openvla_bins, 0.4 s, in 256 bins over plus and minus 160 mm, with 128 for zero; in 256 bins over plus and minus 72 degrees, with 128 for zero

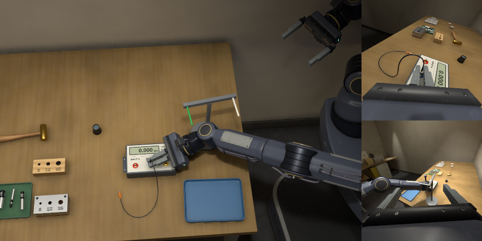R 359 -219 1529, -79 60 -9, -59 -72 37, 110. L -99 141 1698, -87 42 24, -32 -88 35, 8. Camera 2423, 1 -48 -88

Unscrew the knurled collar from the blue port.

128 128 128 128 128 128 255 128 128 128 128 128 128 54
